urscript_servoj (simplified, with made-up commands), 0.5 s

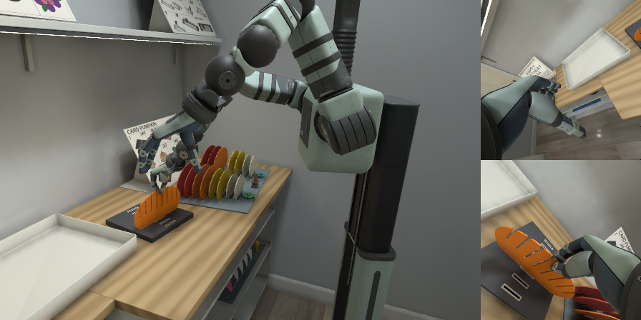R joints 106 -3 40 82 60 16 24, 584 -105 131, 7 -7 -100, 88 -47 9, 0, tips 13 34 104, 20 44 105, 7 44 105, -8 36 47. L joints 154 -13 -58 122 -55 -10 -15, 440 351 385, 0 0 -100, -100 0 0, 81, tips 13 10 103, 18 -89 104, 3 -89 105, -11 -90 102. Torso joints 818. Base. Camera 307 961 607, 0 -95 -31, -100 -2 4
right: servoj([1.8420, -0.0541, 0.7033, 1.4286, 1.0476, 0.2868, 0.4267])
right: rq_move(255)
right: set_thumb([0.013, 0.034, 0.104])
right: set_index([0.020, 0.044, 0.105])
right: set_middle([0.007, 0.044, 0.105])
right: set_ring([-0.008, 0.036, 0.047])
left: servoj([2.6925, -0.2232, -1.0060, 2.1301, -0.9574, -0.1712, -0.2555])
left: rq_move(0)
left: set_thumb([0.013, 0.010, 0.103])
left: set_index([0.018, -0.089, 0.104])
left: set_middle([0.003, -0.089, 0.105])
left: set_ring([-0.011, -0.090, 0.102])
set_torso([0.818])
set_base([0.000, 0.000, 0.0000])

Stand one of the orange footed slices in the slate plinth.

right: servoj([1.8417, -0.0381, 0.7034, 1.4487, 1.0332, 0.3029, 0.4378])
right: set_thumb([0.013, 0.037, 0.103])
right: set_index([0.019, 0.042, 0.104])
right: set_middle([0.006, 0.042, 0.104])
left: servoj([2.6919, -0.2235, -1.0053, 2.1292, -0.9571, -0.1712, -0.2543])
set_base([0.000, 0.000, 0.0002])
